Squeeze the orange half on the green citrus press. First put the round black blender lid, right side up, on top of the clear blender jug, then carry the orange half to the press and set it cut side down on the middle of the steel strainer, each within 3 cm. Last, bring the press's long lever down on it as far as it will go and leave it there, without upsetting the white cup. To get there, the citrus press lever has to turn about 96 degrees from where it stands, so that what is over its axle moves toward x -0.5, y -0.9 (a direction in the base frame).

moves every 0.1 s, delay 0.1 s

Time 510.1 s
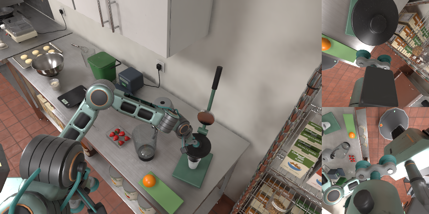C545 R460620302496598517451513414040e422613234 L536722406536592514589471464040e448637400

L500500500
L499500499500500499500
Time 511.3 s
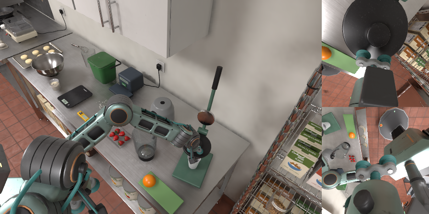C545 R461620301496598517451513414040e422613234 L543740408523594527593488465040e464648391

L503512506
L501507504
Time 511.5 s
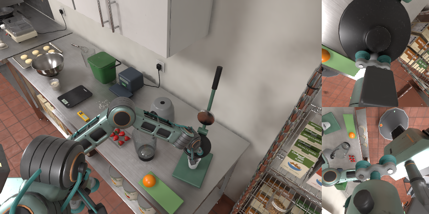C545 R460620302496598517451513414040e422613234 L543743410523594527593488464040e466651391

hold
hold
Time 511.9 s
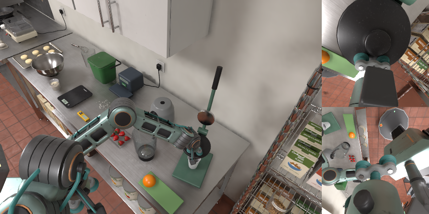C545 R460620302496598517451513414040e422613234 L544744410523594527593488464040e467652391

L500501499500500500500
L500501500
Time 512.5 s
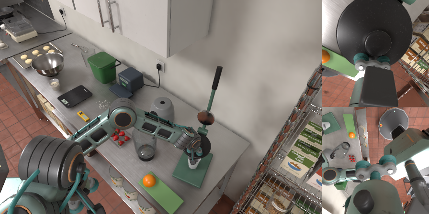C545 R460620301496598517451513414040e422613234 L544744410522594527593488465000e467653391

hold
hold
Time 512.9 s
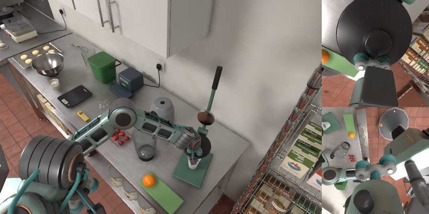C545 R460620302496598517451513414040e422613234 L544744410522594526593489465000e467653391

L491475498
L479472502500502499500
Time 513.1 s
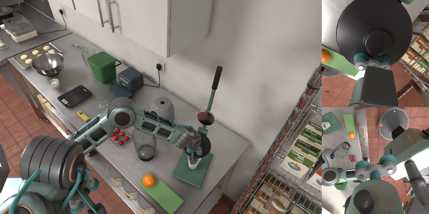C545 R461620302496598517451513414040e422613234 L543741410522594526593489464000e466651391

L466479508499503500500
L455489514499504500500
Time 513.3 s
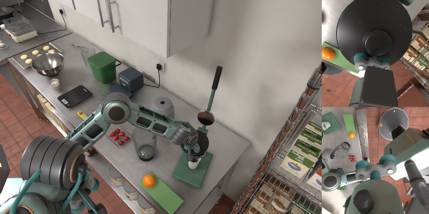C545 R461620301496598517451513414040e422613234 L538735410522594525592488463000e462646392

L449497519499505501500
L446502521498505501500
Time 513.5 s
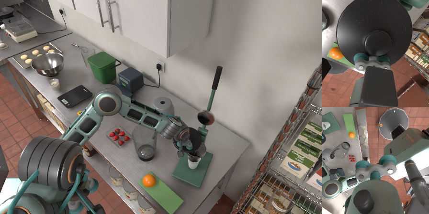C545 R460620301496598517451513414040e422613234 L531734412522595524591488461000e455641397

L446502520498505501500
L446501519498504501500
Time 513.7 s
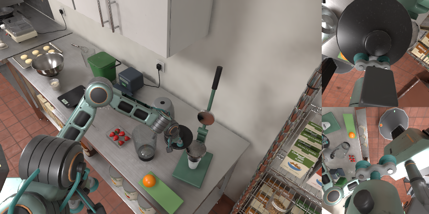C545 R460620302496598517451513414040e422613234 L520734417522595521590489457000e446637404

L446500519499504501500
L446501520499505500500
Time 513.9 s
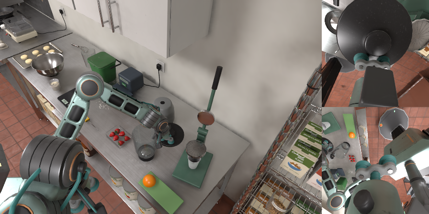C545 R461620302496598517451513414040e422613234 L506734422521596518588489454000e437635410

L447502520499505500500
L450504518498504501500e456496515
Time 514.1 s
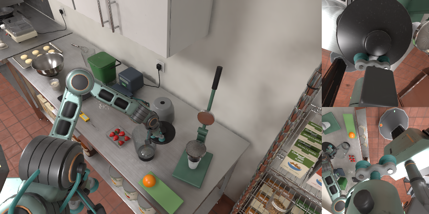C545 R460620301496598517451513414040e422613234 L494734426522596516586488451000e427633415

L454506517499504501500e476480484
L462507514500503500500e493475469
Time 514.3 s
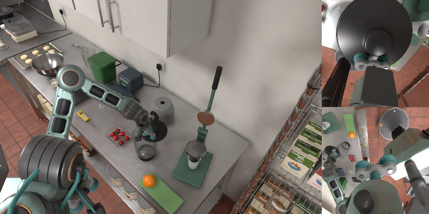C545 R460620302496598517451513414040e422613234 L486735428521597514585488449000e417633419

L472505509e498483476
L485504504500501499500e498494491
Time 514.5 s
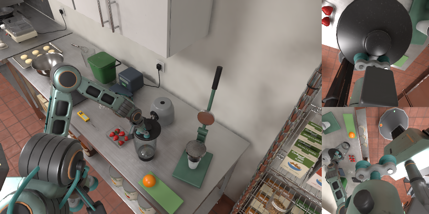C545 R460620302496599517451512414040e422613234 L478736432521597512584489447000e416627412

L494502503
hold
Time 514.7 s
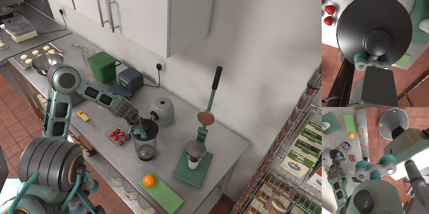C545 R461620301496598517451513414040e422613234 L474737432521597512584488447000e415626410

L500501502501499498500
hold
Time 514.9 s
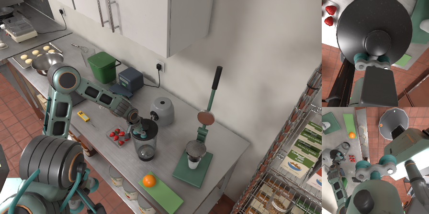C545 R460620302496598517451513414040e422613234 L474738433521597511584488447000e415626410

hold
hold
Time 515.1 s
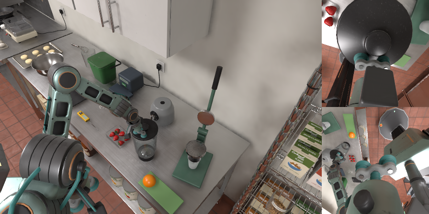C545 R460620302496599517451513414040e422613234 L474738433521597512584488447000e415626410

L500499500
L500502500
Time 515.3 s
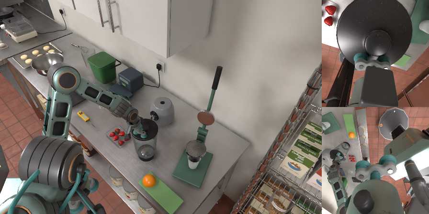C545 R460620301496598517451513414040e422613234 L474737433521597512584488447000e415626410

L499507499502501498500e507501497
L499511498e512501496
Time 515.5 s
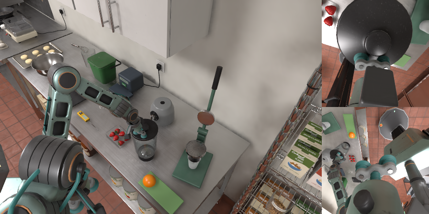C545 R460620302496598517451513414040e422613234 L474738433521597512584488447000e416626410

L500511498e512502497
L500510499e512503498
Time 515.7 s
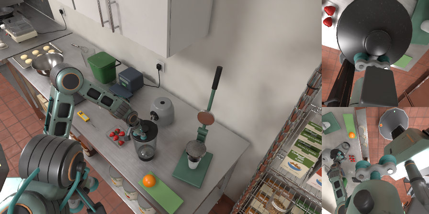C545 R460620302496598517451513414040e422613234 L473740432522597513584488447000e418626409

L500510500e511503498
L500509501500500500530e510503498
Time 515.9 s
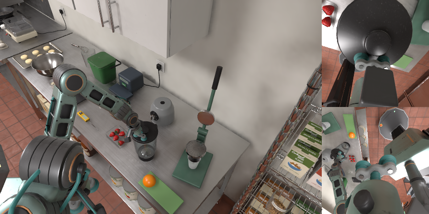C545 R461620301496598517451513414040e422613234 L474743432522597513584488447000e421626408

hold
hold
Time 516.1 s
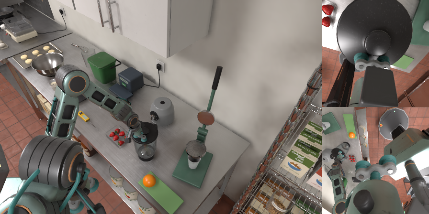C545 R460620302496598517451513414040e422613234 L474744432521597512584489447000e423627408

hold
hold
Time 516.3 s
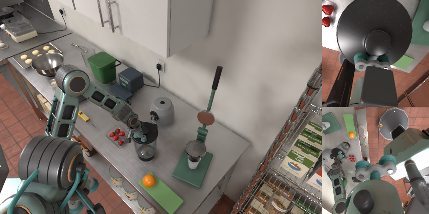C545 R460620302496598517451513414040e422614234 L474744432521597512584488447040e423627408

hold
hold
hold
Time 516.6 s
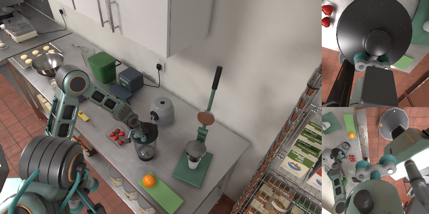C545 R460620302496598517451513414040e422614234 L474744432522597513584488447040e423627408

L500488496500501500500e501490482
L501476488501503500500e504481462
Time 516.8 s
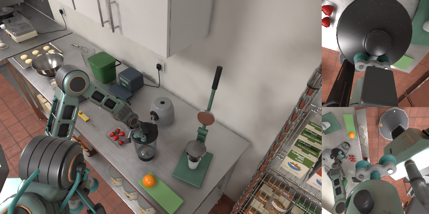C545 R460620302496598517451513414040e422614234 L474744432522597513584488447040e423627408

L503480470503509500500e515480447
L504493453505515500500e526487439
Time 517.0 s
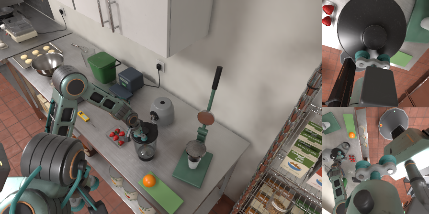C545 R460620303496599517451512414040e422614234 L474739429522597513582489444040e424623400

L505503445505518500500e528494442
L505509446504518499500e521498455
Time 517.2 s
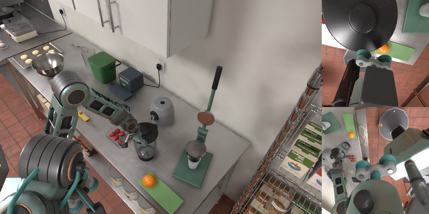C545 R460620302496598517451513414040e422614234 L475738418524596514575491434040e429620388

L505519452504518499500e522504471
L504529457504518500500
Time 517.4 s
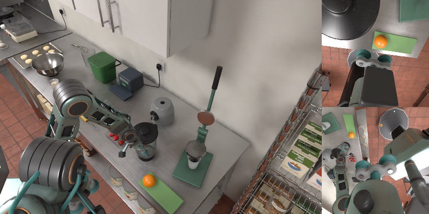C545 R461620301496598517451513414040e422613234 L476740407526595514565493425040e434620377

L503538463504518500500
L503545469504516499500
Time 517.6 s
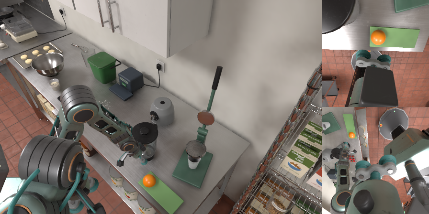C545 R460620302496598517451513414040e422613234 L476745401527595514558495418040e440622372

L503549475504514499500
L502548481503512500500
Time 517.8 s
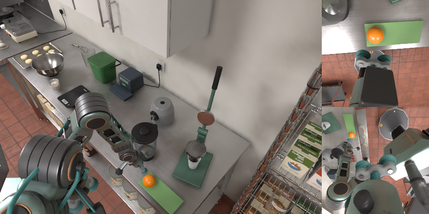C545 R460620302496598517451513414040e422613234 L477757393530594514545498411040e449628371

L500539487502509500500
L499528492501506499500
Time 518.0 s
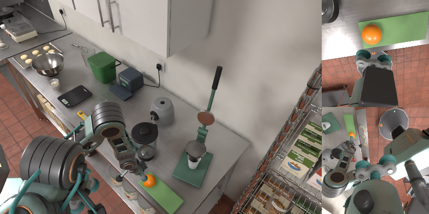C545 R461620301496598517451513414040e422613234 L478767389530594513538501407040e460637370

L499514496
hold
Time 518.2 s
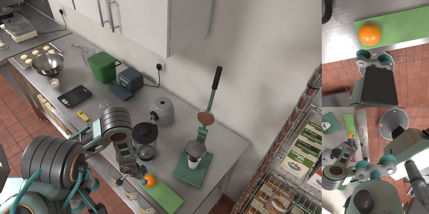C545 R461620302496598517451513414040e422613234 L477772388531594513534501406040e465643370

hold
hold
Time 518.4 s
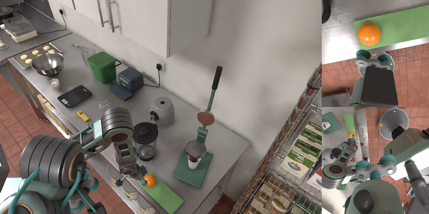C545 R460620302496598517451513414040e422613234 L477772388532594513534501406040e466644370

L507514502
L512527505500500500460
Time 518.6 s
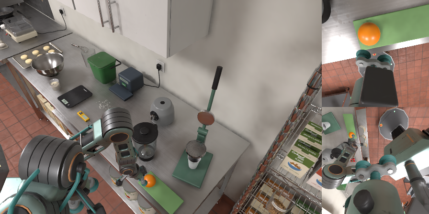C545 R460620302496598517451513414040e422613234 L477772387532594513534501406040e466644370

L513532505
L511528504
